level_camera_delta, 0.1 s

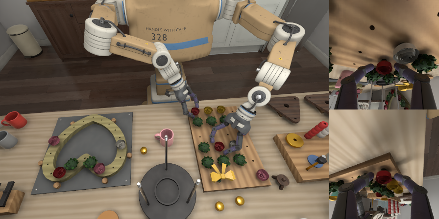R 130 610 471, 51 83 -23, 41 0 91, 46, tips 0 -31 146, 0 31 146. L 210 610 297, -43 83 -37, 65 0 -76, 47, tips 0 32 146, 0 -32 146. Base. Camera 655, -1 79 62, 100 1 0

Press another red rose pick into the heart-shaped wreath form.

R501499499500500500501t500500500i500500500 L500500500500500500501t500500500i500500500 B500500500
